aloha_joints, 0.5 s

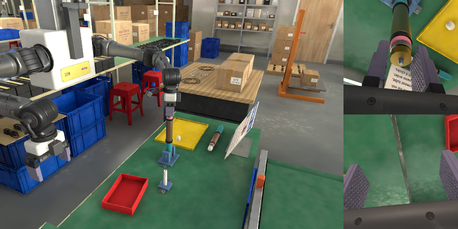R joints 112 75 -122 91 95 -80 14, 478 -543 1034, 0 0 -100, 0 100 0, 94. L joints 86 7 -90 61 86 -88 76, 631 5 1017, 0 0 -100, -37 93 0, 32. Torso joints 374. Base. Camera 1030 -935 1496, -34 83 -44, 92 40 3
[1.498, 0.125, -1.566, 1.068, 1.508, -1.532, 1.326, 0.34, 1.961, 1.310, -2.131, 1.589, 1.666, -1.389, 0.242, 1.00, 0.374, 0.000, 0.000, 0.000]

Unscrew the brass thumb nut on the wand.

[1.498, 0.127, -1.568, 1.070, 1.511, -1.529, 0.129, 0.34, 1.960, 1.311, -2.131, 1.589, 1.666, -1.387, 0.242, 1.00, 0.375, 0.000, 0.000, 0.000]
